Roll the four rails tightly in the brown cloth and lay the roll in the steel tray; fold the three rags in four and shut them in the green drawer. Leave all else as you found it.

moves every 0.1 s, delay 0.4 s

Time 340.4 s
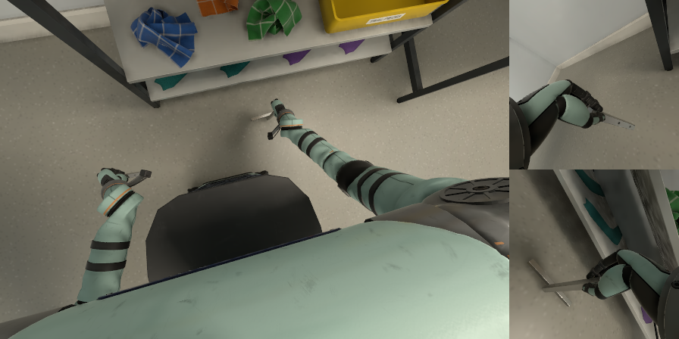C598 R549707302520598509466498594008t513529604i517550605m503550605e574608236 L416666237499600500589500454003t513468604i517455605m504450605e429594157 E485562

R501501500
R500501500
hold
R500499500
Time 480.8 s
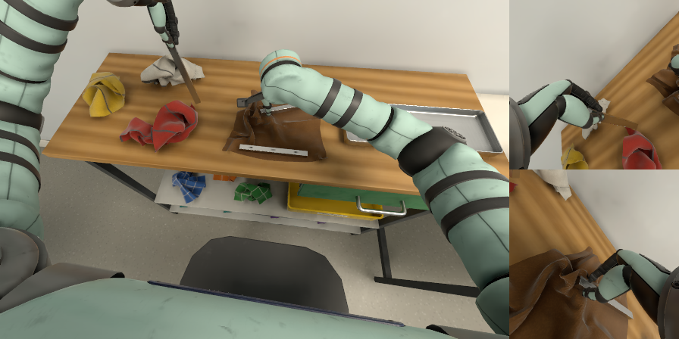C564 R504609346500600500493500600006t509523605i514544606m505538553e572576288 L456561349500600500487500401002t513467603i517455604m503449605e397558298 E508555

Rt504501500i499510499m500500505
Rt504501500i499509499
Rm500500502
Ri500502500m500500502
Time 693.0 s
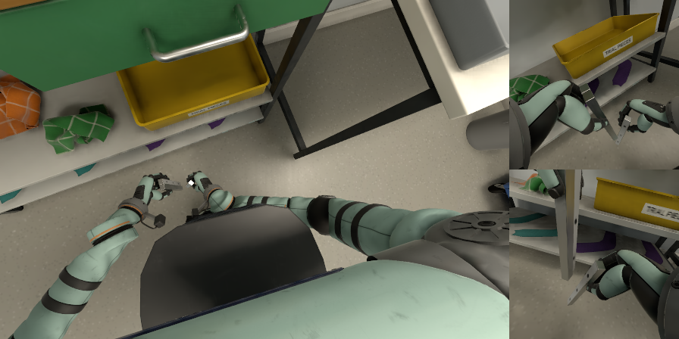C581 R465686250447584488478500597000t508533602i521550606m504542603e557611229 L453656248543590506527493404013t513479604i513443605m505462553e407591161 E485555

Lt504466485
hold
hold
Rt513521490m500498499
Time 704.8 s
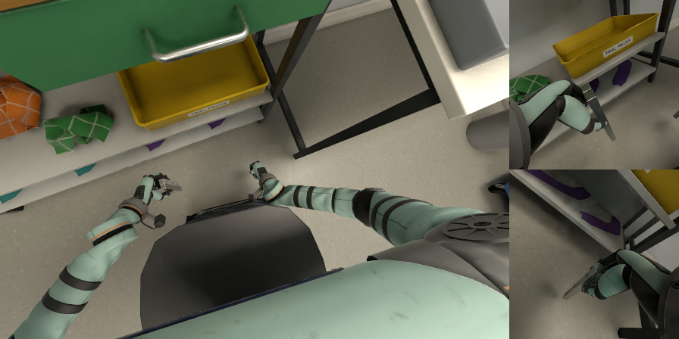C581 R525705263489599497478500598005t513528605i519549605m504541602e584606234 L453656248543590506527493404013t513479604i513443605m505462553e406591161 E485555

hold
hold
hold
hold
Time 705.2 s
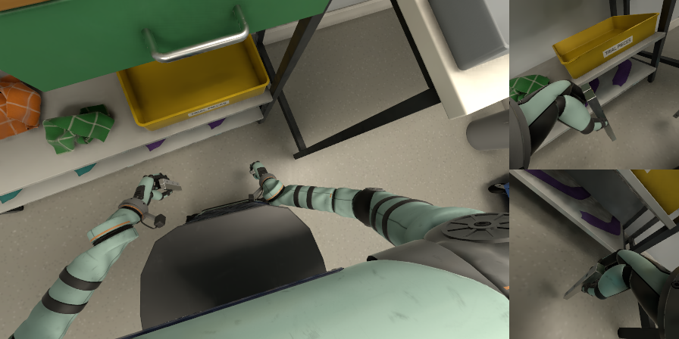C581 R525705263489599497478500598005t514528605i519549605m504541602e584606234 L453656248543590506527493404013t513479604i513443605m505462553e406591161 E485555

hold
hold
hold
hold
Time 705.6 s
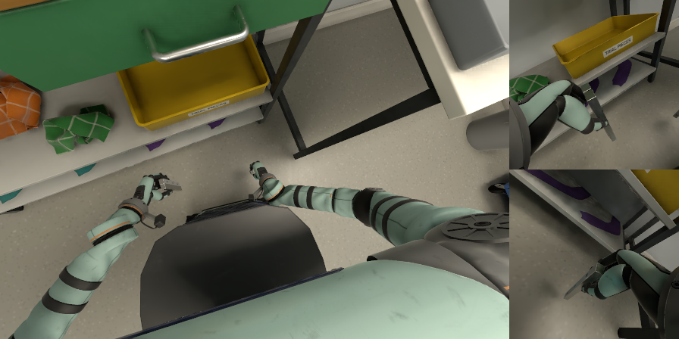C581 R525705263489599497478500598005t514528605i519549605m504541602e584606234 L453656248543590506527493404013t513479604i513443605m505462553e406591161 E485555

hold
hold
Rt505517494i498485494
hold
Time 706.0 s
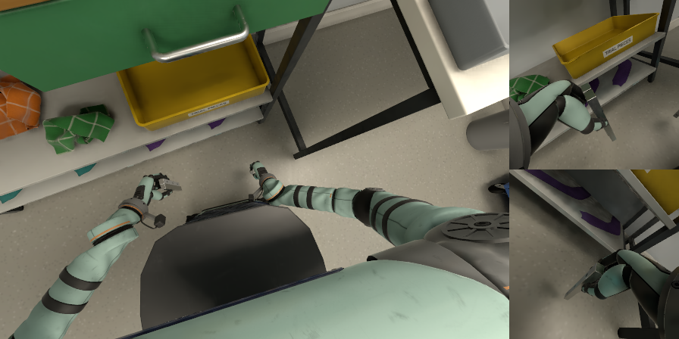C581 R525705263489599497478500598005t514528605i519549605m504541602e584606234 L453656248543590506527493404013t513479604i513443605m505462553e406591161 E485555

hold
hold
hold
hold
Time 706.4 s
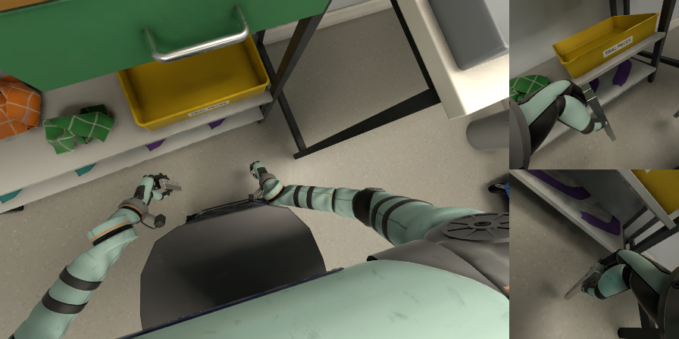C581 R525705263489599497478500598005t514528605i519550605m504541602e584606234 L453656248543590506527493404013t513479604i513443605m505462553e406591161 E485555

hold
hold
hold
hold
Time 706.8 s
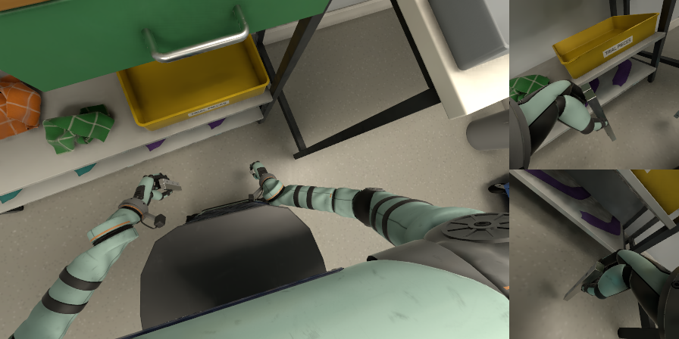C581 R525705263489599497478500598005t515528605i519550606m504541602e584606234 L453656248543590506527493404013t513479604i513443605m505462553e406591161 E485555

hold
hold
hold
hold
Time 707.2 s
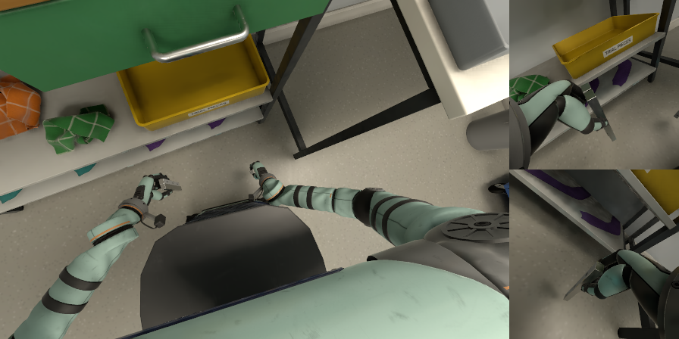C581 R525705263489599497478500598005t515528605i519550606m504541602e584606234 L453656248543590506527493404013t513479604i513443605m505462553e406591161 E485555

hold
R504489504 L497497501
R508480508 L495497502
R510478509500500501500 L494497502
R510478509 L493497501
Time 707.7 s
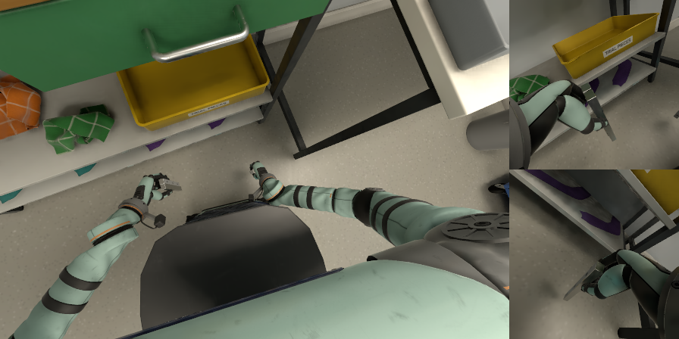C581 R525705263489599497478500598005t515528605i519550606m504541602e584606234 L453656248543590506527493404013t513479604i513443605m505462553e406591161 E485555

R509478509500500501500e519489510 L493497502
R509478509500500501500 L494497502
R510478509 L494497502
R510478509500500501500 L494497502
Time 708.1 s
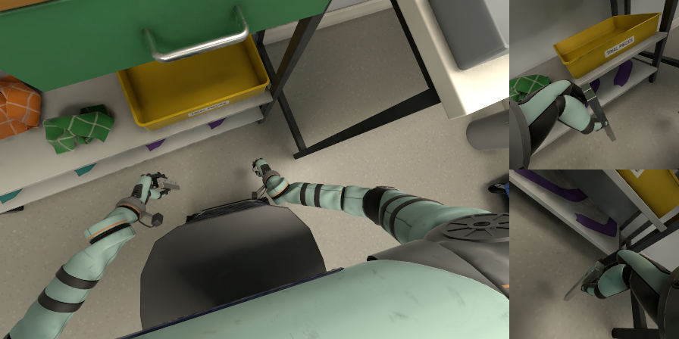C581 R528699265489599497478500598005t515528605i519550606m504541602e590604235 L451656249543590506527493404013t513479604i513443605m505462553e405590162 E485555

R510479509 L494497502
R509478509500500501500 L494497502
R508478507500500502500e514486509 L494497502
R507477506e513487509 L493497502
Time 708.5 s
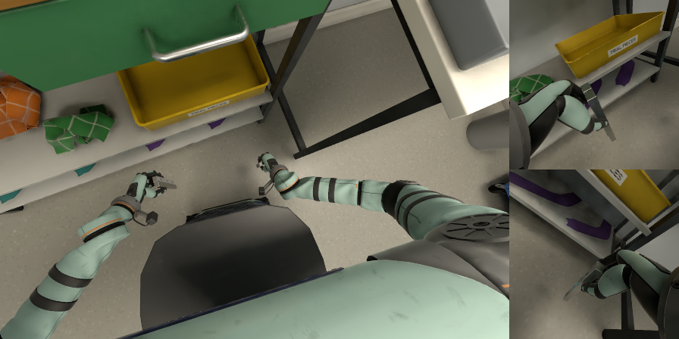C581 R533689270488599497478500598005t515528605i519550606m504541602e601597239 L448655250543590506527493404013t513479604i513443605m505462553e402589164 E485555

R506477506e512488508 L493498502
R506478505500500501500e511488507 L494498502
R506478506 L494497502
R506478506500500501500 L494497501
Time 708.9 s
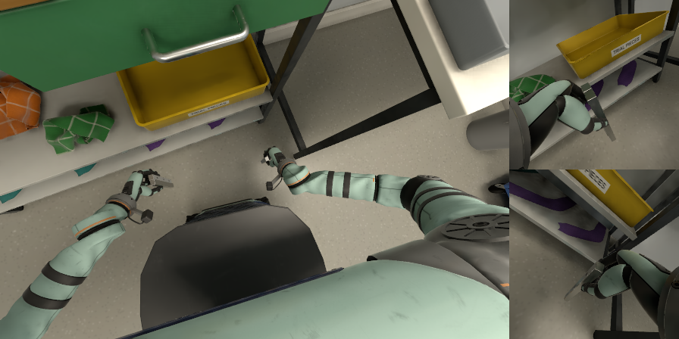C581 R536681273486599497478500598005t515528605i519550606m504541602e606593241 L446656251543590506527493404013t513479604i513443605m505462553e400589165 E485555

R505478505 L494497502
R506478505500500501500 L494497502
R506478506500500501500 L493497502
R505480505500500501500e508486509 L494497502
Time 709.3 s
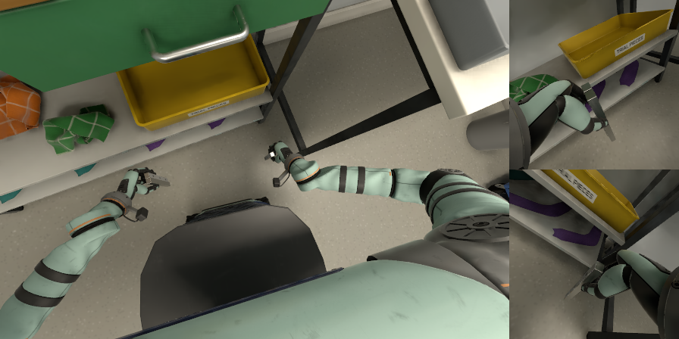C581 R539672276485599497478500598005t515528605i519550606m504541602e611587244 L443656252543590506527493404013t513479604i513443605m505462553e398588166 E485555

R503487503500500501500 L496497501
Rt503516494
hold
hold
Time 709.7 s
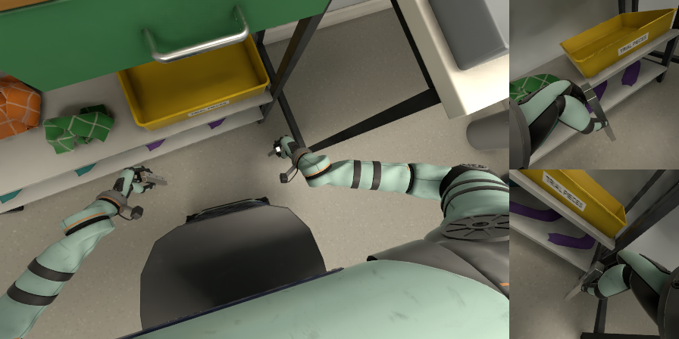C581 R541663278484599496478500598005t515528605i519550606m504541602e616581245 L440656253543590506527493404013t513479604i513443605m505462553e396586167 E485555

hold
hold
hold
hold
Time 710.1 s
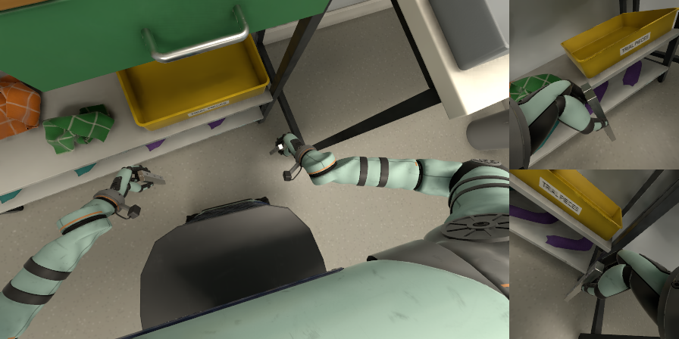C581 R542660279483598496478500598004t514529605i519550606m504541602e618578247 L439655254543590506527493404013t513479604i513443605m505462553e395586167 E485555

B499501501
B493506503
R500498499 B483514508
B474522513
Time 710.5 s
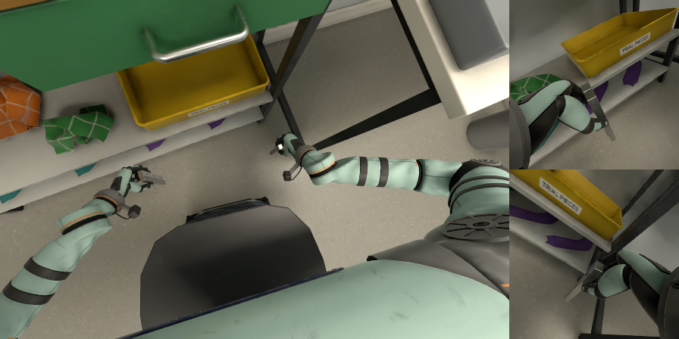C581 R542660279483598496478500598004t514529605i519550606m504541602e617578247 L439655254543590506527493404013t513479604i513443605m505462553e395586167 E485555

B466529516
B459535519
B455538522
B453540523
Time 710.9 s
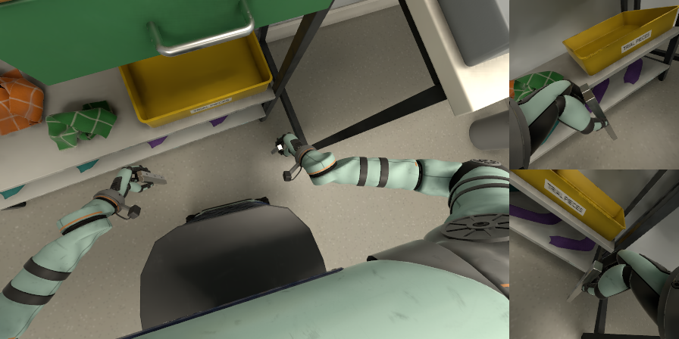C581 R541660278483598496478501598004t514529605i519550606m504541602e617578245 L439655253542590505527493404013t513479604i513443605m505462553e395586166 E485555

B452540523
B454538522
B459535520
B465530517
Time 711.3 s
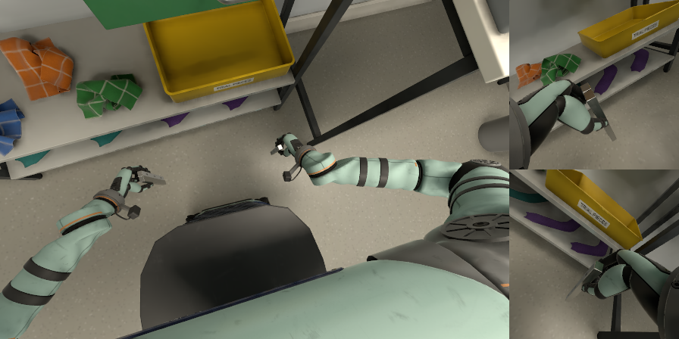C581 R542660279483598496478500598004t514529605i519550606m504541602e615578245 L439655253543590506527493404013t513479604i513443605m505462553e394586163 E485555

B473523513
B482516508
B492508504
hold
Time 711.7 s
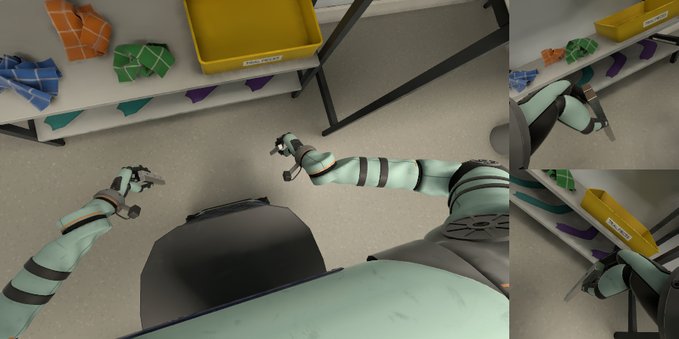C581 R542660280483599496478500598004t514529605i519550606m504541602e618579248 L439656254543590506527493404013t513479604i513443605m505462553e396586168 E485555

hold
hold
hold
hold
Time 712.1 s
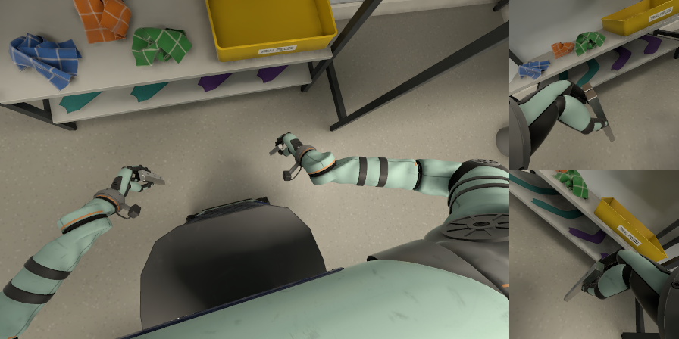C581 R542660280483599496478500598004t514529605i519550606m504541602e618579248 L440656254543590506527493404013t513479604i513443605m505462553e396586169 E485555

hold
L500498500
R500495500e499500496 L500496500
R500490501501500500500e500499486 L500490500501500500500e504496498
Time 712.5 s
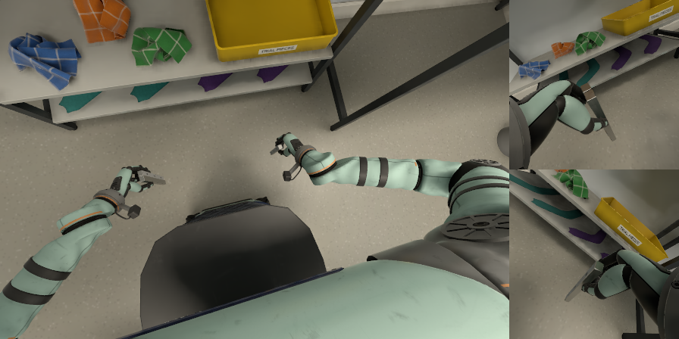C581 R542660279483598496478500598004t514529605i519550606m504541602e617579247 L439655254543590506527493404013t513479604i513443605m505462553e395586167 E485555

R500484501e499495479 L500484500e507492496
R500480500e497490477 L500479500e507486497
R500476500501500500500e496485477 L500475501e507481498
R500472500e495483478 L499471500501500501500e506478498
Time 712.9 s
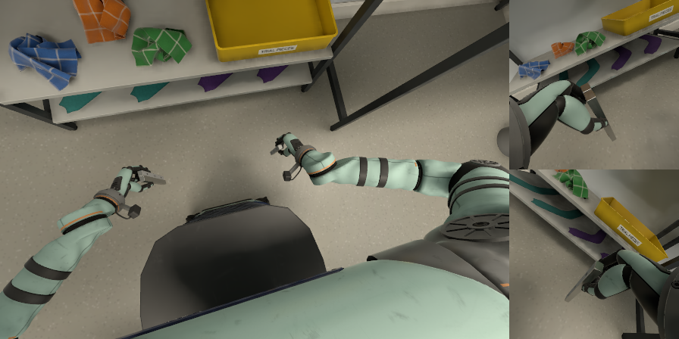C581 R542660279483598496478500598004t514529605i519550606m504541602e617579246 L439656254543590506527493404013t513479604i513443605m505462553e395586168 E485555

R500472500e496482481 L499471499e504477498
R500475500e495482485 L500475499500500500500e504479500
R500478500e494482487 L500478500e504480501
R500478499e494482488 L500477500e504479501
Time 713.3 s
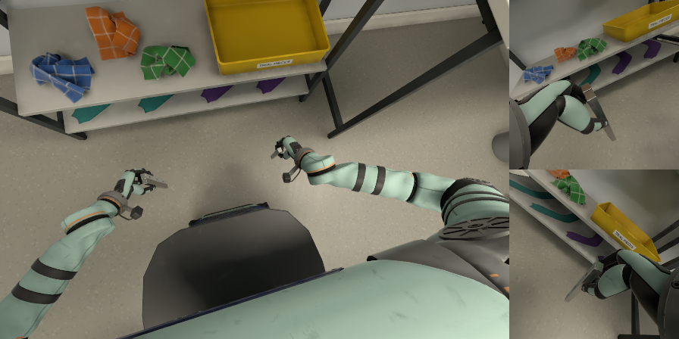C579 R540663286483599497477499597004t514529605i519550606m504541602e616585243 L438658260543590507528494404013t513479604i513443605m505462553e398591170 E485555

R500477499e495481489 L500476499e504478500
R500477499e495481490 L500476499e503478500
R501478499e495481491 L500478499e503479501
R500480499e494482491 L500480499e503479501
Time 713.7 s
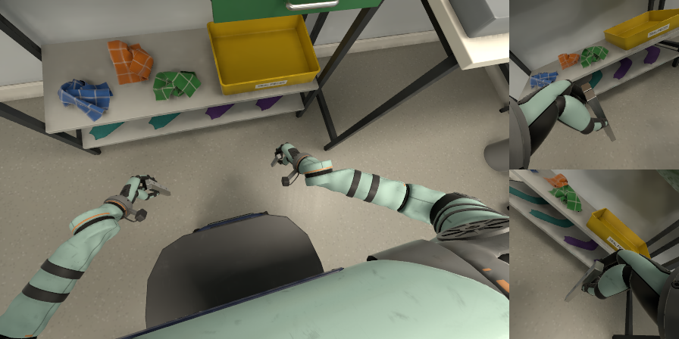C575 R537668295483599497476499597004t514529605i519550606m504541602e611592244 L435664268542590508529495404013t513479604i513443605m505462553e399596177 E485555

R500479499e494481492 L500478499e503479501
R500478499e495481492 L500477499e503478501
R501478499e495481492 L500478499e503479501
R501479499e495482492 L500478499e503479501
